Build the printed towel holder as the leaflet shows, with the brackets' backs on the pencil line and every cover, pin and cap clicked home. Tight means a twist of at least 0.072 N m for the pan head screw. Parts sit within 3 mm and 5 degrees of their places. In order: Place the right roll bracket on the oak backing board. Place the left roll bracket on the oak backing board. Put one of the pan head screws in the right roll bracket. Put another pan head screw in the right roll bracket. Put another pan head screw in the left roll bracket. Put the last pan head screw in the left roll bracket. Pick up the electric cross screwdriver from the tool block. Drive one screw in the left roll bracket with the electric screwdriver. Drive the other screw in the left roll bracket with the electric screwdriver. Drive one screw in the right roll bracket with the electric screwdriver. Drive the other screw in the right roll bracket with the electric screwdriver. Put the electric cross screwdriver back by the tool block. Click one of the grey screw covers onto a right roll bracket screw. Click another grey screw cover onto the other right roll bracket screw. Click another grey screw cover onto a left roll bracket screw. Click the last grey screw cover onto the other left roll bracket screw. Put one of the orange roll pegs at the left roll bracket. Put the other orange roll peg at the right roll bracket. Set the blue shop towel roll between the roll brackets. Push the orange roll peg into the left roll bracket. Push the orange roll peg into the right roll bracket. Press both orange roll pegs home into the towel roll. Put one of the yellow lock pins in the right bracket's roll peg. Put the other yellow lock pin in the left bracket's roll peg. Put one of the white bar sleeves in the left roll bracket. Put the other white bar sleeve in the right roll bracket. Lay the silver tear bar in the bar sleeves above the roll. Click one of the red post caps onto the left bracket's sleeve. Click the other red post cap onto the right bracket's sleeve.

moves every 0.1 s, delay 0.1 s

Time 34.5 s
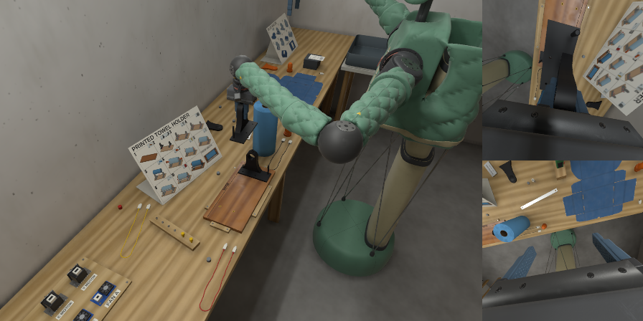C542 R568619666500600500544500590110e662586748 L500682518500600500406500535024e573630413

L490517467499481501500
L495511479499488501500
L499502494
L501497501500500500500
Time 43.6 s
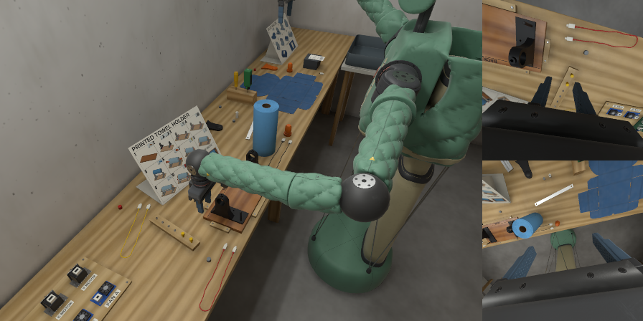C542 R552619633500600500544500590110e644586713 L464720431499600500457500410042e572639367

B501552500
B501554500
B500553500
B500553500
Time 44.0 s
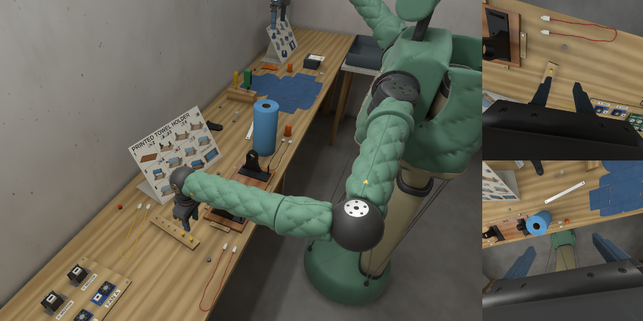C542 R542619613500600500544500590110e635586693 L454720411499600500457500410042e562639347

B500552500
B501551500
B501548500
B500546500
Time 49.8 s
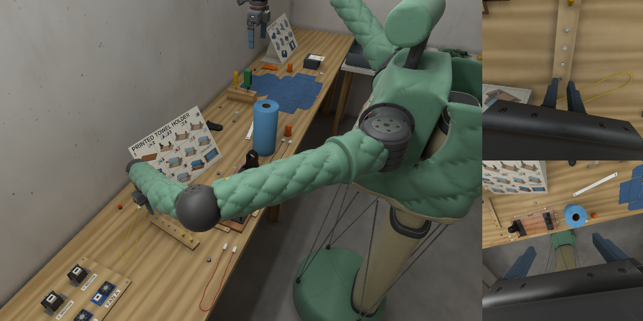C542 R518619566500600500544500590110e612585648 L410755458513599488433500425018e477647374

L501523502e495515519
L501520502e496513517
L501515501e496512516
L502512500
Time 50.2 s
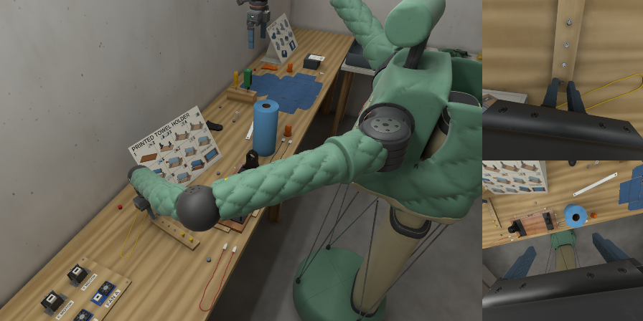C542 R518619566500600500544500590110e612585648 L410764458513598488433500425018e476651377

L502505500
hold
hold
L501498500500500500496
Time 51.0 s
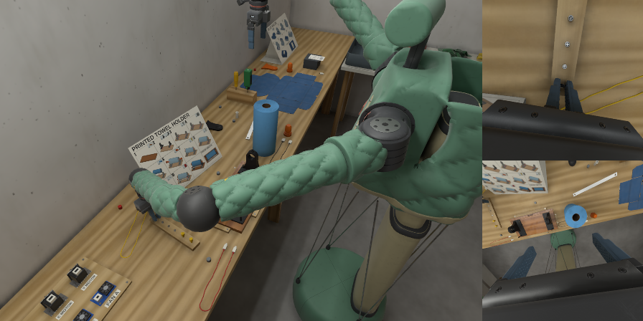C542 R518619566500600500544500590110e612585648 L410766458513598488433500426011e476652378

hold
hold
hold
L502488501500500501497
L505478503500498501506
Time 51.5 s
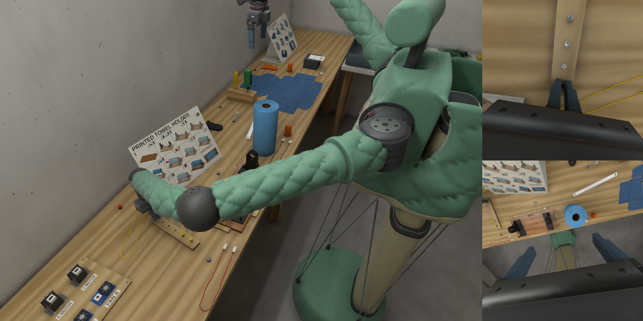C542 R518619566500600500544500590110e612585648 L410764458513599489433500426008e476651377

L514473511500493500500
L526475520500488499500e497492506
L536475528500484500500
L541477532500482500500
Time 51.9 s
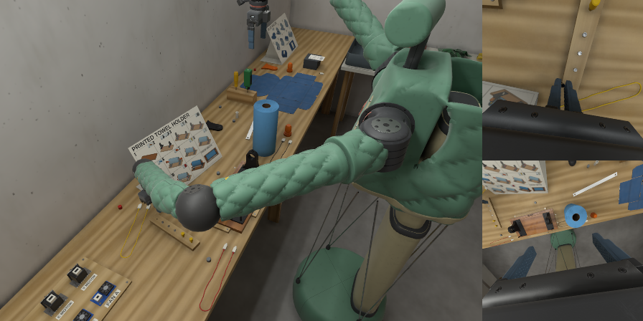C542 R518619566500600500544500590110e613585648 L419754465514599491446500416008e477646375

L544480535500481499500
L544483535500480499500e495496513
L545485535500480500500
L546486536500480500500
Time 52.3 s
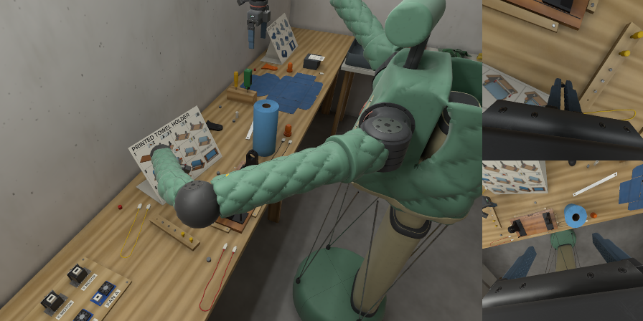C542 R518619566500600500544500590110e612585648 L437747480516599495472500404008e476643376

L545488535500481499500
L546489535501480499500e494502518
L546491536501480500500e493499521
L547492537500480500500
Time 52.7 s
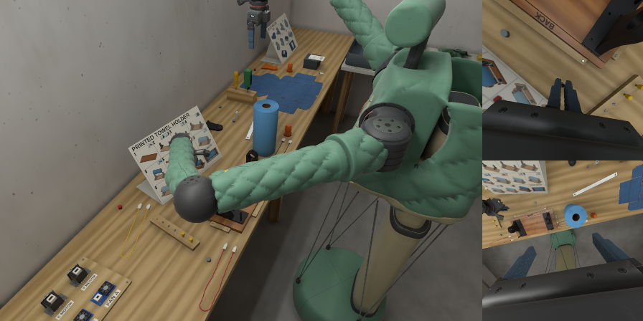C542 R518619566500600500544500590110e612585648 L455743495517599500500500400008e475642380

L547495536500480500500
L547496535500480500500
L547499534500480500500e493507527
L546501534501481499500e493507530
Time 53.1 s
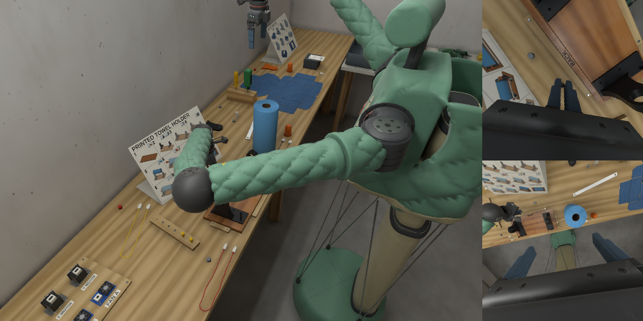C542 R518619566500600500544500590110e612585648 L475742510516599504529500404008e472643389

L546505533501481499500e493508533
L544509530500482500500
L539512526500486500500
L533513520501490500500
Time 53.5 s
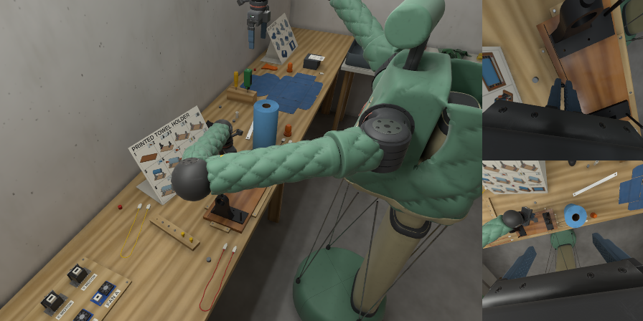C542 R518619566500600500544500590110e612586648 L493746523515599509551500414008e470647400

L525514514500494500500
L518512509500497500500
L509510504
L505510500
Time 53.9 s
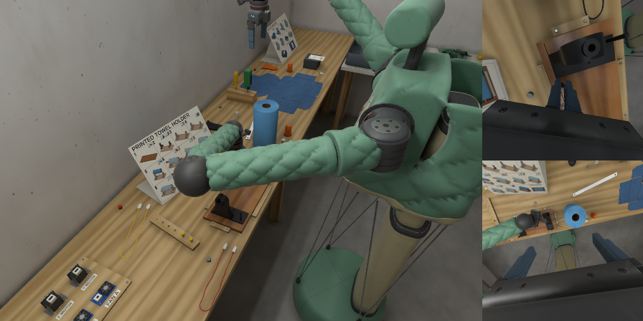C542 R518619566500600500544500590110e612586648 L500752527514599509556500417008e469652407

L501505499
hold
hold
hold
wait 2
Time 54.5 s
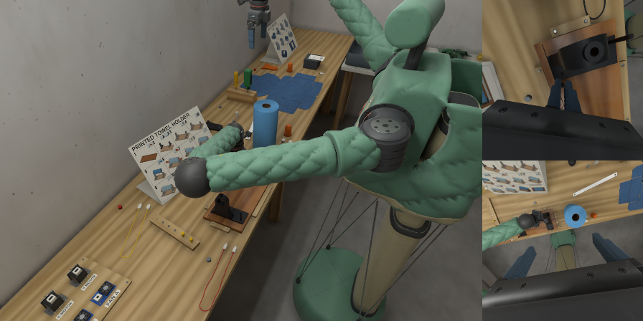C542 R518619566500600500544500590110e612586648 L501754527514599510556500417008e469653407

L500499498
hold
hold
L501499499
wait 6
L502502500
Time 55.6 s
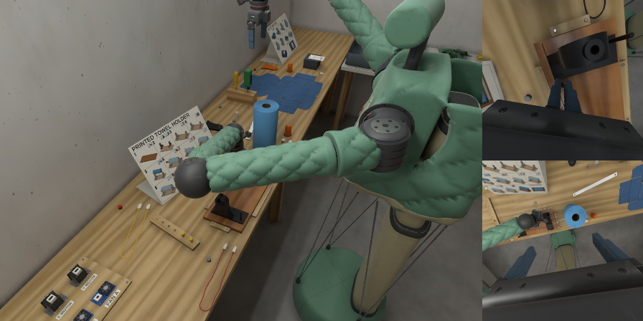C542 R518619566500600500544500590110e612586648 L500754527514599510556500417008e470653407

L503506502
L504509502
L504508502
L504508502
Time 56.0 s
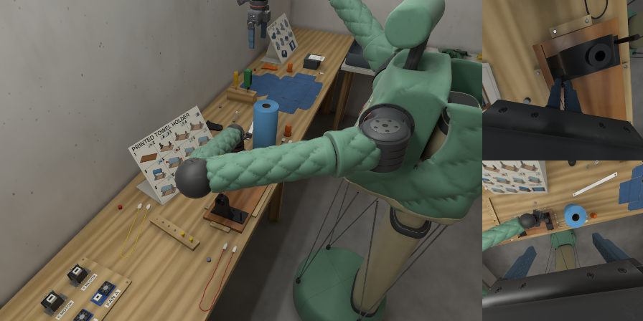C542 R518619566500600500544500590110e612586648 L501757528514599509556500417008e470655408

L504507502
L504507501
L504505501
L503505501
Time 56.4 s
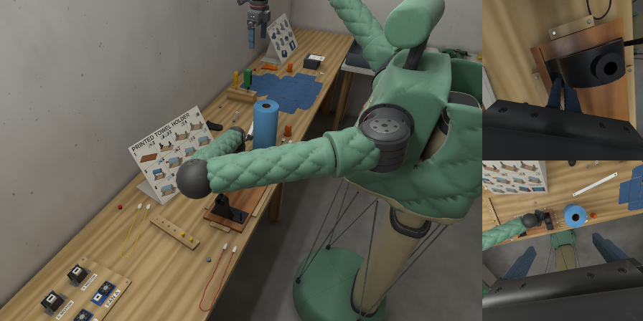C542 R518619566500600500544500590110e612586648 L503760529514599509556500417008e470658410

L502504500
L501504499
L501503499
hold
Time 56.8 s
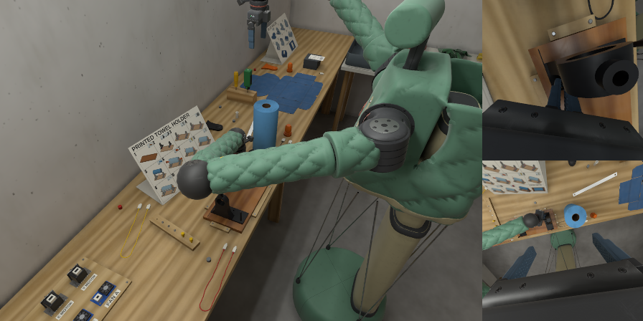C542 R518619566500600500544500590110e612586648 L503763529514599509556500417008e470659411

hold
hold
L500500499
L500500499500500500510
L501500499500500500509
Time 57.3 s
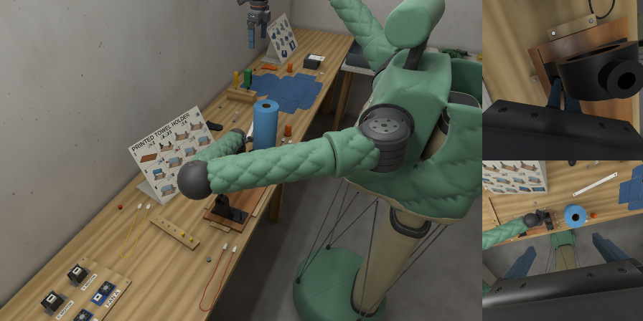C542 R518619566500600500544500590110e612586648 L503763529514599509556500417008e470659411

hold
hold
hold
hold
L500488498e499494502
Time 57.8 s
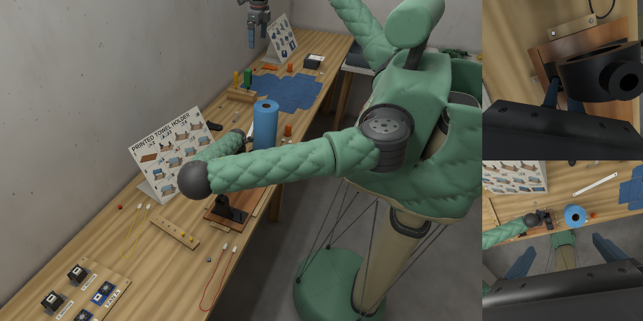C542 R518619566500600500544500590110e612586648 L503763529514599509556500417017e470659411

L497476496500502500500e498486498
L489468490500508500500e498480490
L481469483500513500500
L473470476500517500500
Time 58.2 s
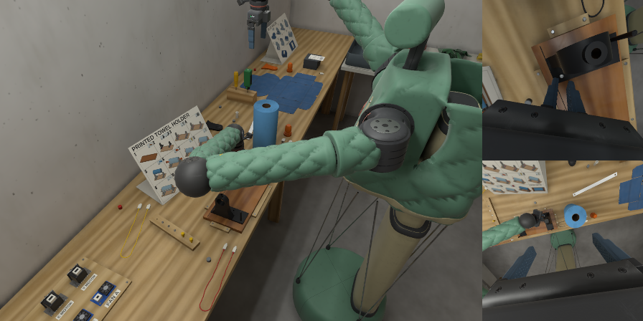C542 R518619566500600500544500590110e612586648 L498752526515599508548500412017e469651406

L469473472500518500500
L466477468500519500500e503484475
L465481467500519500500
L465485466500519500500
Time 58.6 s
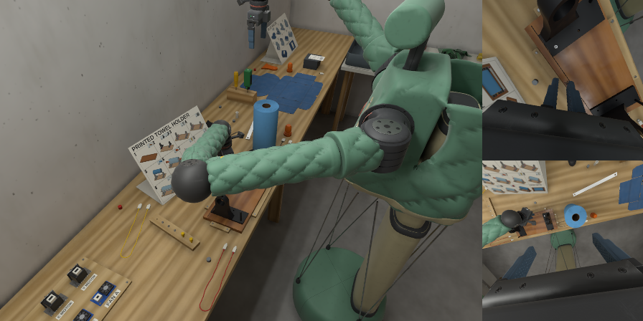C542 R518619566500600500544500590110e612586648 L484743513517599504522500402017e471644393

L466488467500518500500
L464491465499518500500e505495481
L463493465499519500500e505495483
L464496466500519501500e504495487
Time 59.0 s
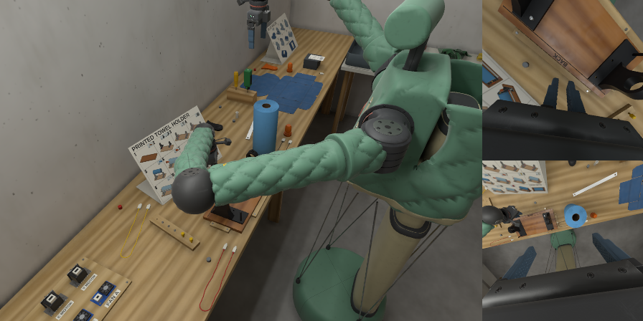C542 R518619566500600500544500590110e612585648 L469739499518598499496500400017e474641382

L464499465500519501500
L463500465500519500500
L464499466500519500500
L464503465499519500500e503501492
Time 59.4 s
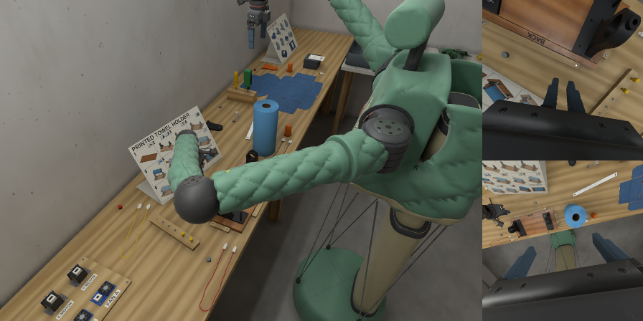C542 R518619566500600500544500590110e612586648 L453740485517598495469501405017e477640373

L464505465499519501500e502500495
L464506467500518501500
L465508467500518501500
L466510468500519500500
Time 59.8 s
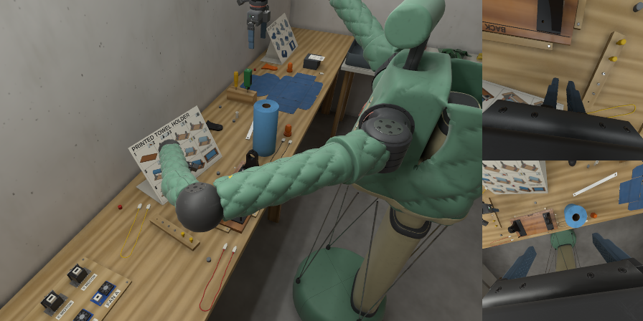C542 R518619566500600500544500590110e612586648 L438743471514599491445501417017e479640368

L465513467499519500500e498507505
L467516470499518501500e498507506
L470516475500517501500e497509508
L476517481500514501500e495511512
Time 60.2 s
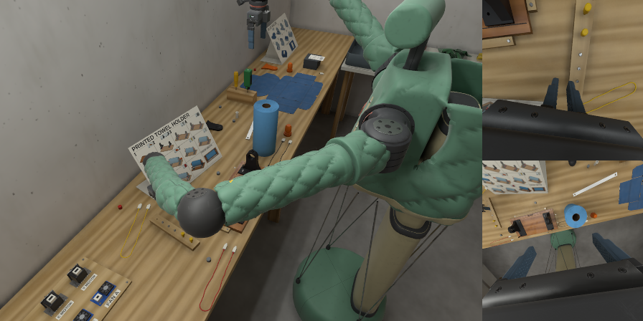C542 R518619566500600500544500590110e612585648 L423750458512599487425501434017e479643367

L482517485500512501500
L489511491500509501500
L493508494500505500500
L498503498
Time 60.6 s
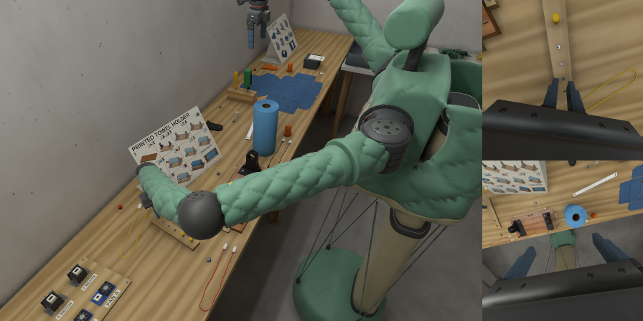C542 R518619566500600500544500590110e612586648 L417756453510599486417501445017e479645368

L500499500499501501500
hold
L502498501500500500500
hold
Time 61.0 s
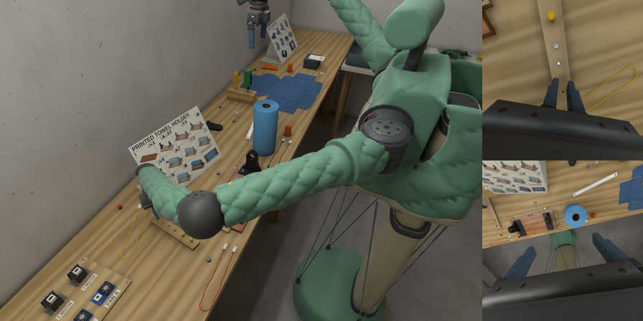C542 R518619566500600500544500590110e612586648 L416756453509598485416500446017e479646368

hold
L501498500
hold
L502498501
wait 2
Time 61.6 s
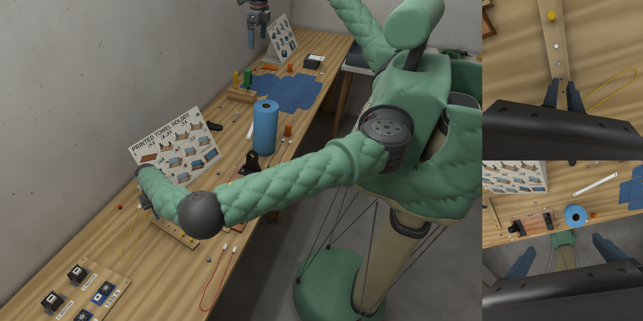C542 R518619566500600500544500590110e612586648 L417756453510599486416500445017e479646368

hold
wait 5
L502505500e495505513
L502513500e494508516
L502516500
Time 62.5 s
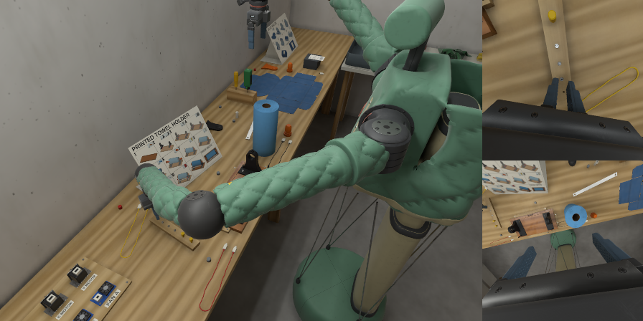C542 R518619566500600500544500590110e612585648 L417758453510598486416500445017e479646369

L502516500
L501511500500500501500
L502507500
L502503500
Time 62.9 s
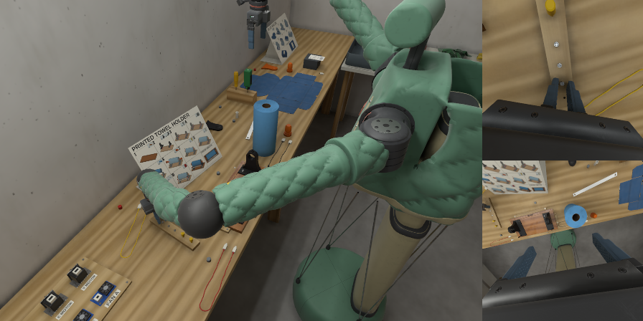C542 R518619566500600500544500590110e612585648 L417765453509599486416500445017e478649371

hold
hold
L501498500500500500496
hold
hold
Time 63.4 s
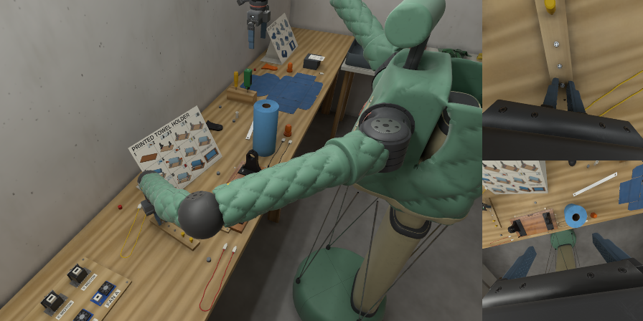C542 R518619566500600500544500590110e612585648 L417766453509599486416500445017e478649371

hold
L502498501500500500497
hold
L502498500500500500497
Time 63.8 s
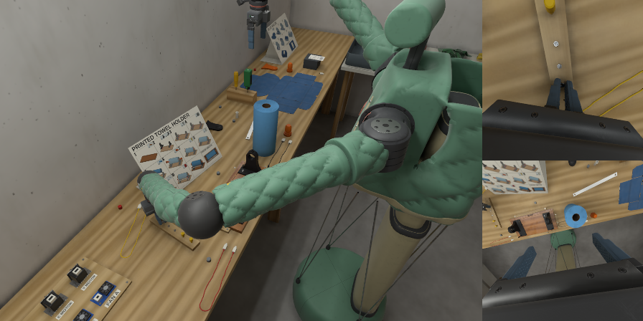C542 R518619566500600500544500590110e612585648 L417766453509599486416500445010e478649371

hold
hold
hold
L501488501
L501478502500502501500
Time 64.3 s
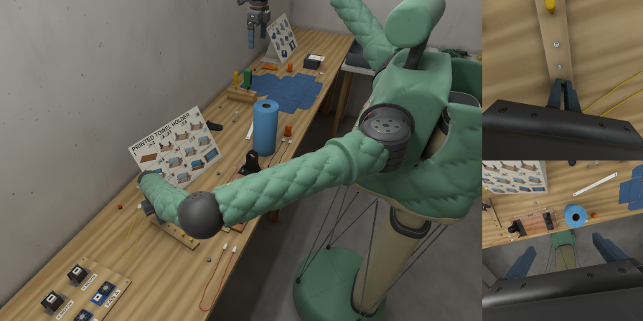C542 R518619566500600500544500590110e612585648 L417766453510599486416500445008e478649370

L502473506500507501500
L505477510500513500500e495492511
L509480515499517500500
L514482517499519500500
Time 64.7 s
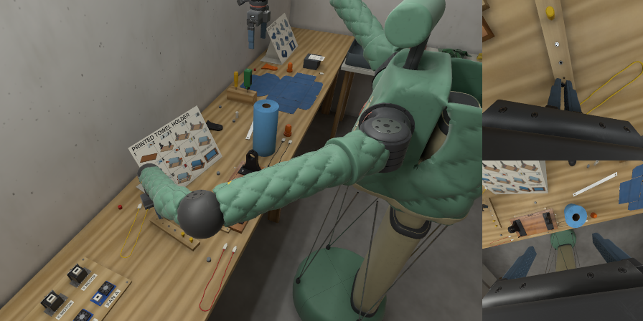C542 R518619566500600500544500590110e612585648 L418756456507599485410500457008e478644370

L519486517500519500500
L520486517500519500500
L522488516500519500500
L523490516500519500500e495497512
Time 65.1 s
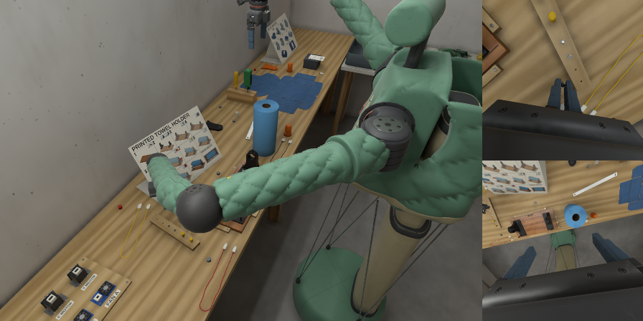C542 R518619566500600500544500590110e612585648 L425751463502599483401499483008e478641370

L523491515500519500500e495496512
L523491515500519500500e495497512
L524492515500520500500e496499510
L524493515500519500500e496500510
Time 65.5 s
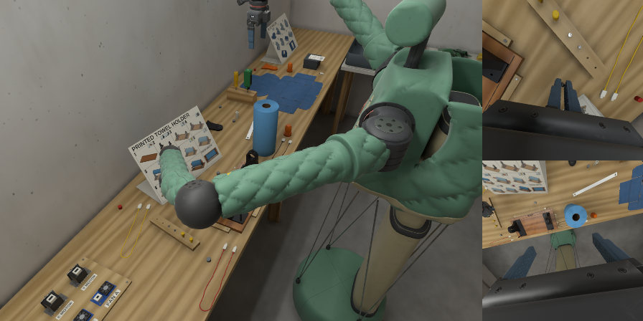C542 R518619566500600500544500590110e612585648 L434748469497599483401499512008e477639371

L524493515500519499500e495499513
L525494515500519499500
L525494516500519500500
L525495515500519500500
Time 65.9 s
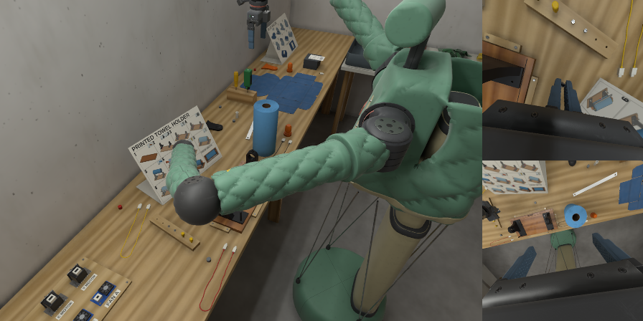C542 R518619566500600500544500590110e612585648 L444745475493599484408500539008e477637373

L525495515500520500500
L526495515500519500500
L525496514500519500500e494499514
L526497515500519500500e495498514
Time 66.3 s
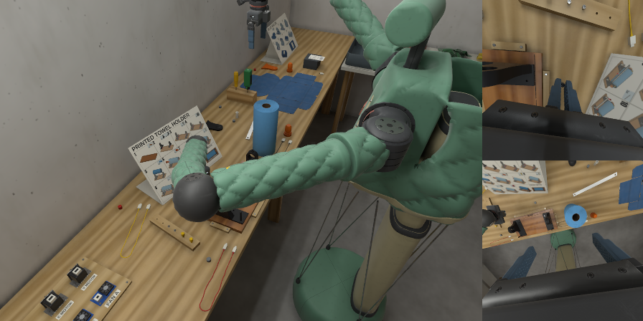C542 R518619566500600500544500590110e612585648 L454744482489599487422500563008e476636375

L526497514500519500500e495499514
L526497515500520500500e495499514
L525496515500519500500e495500514
L526497515500520500500e495501515
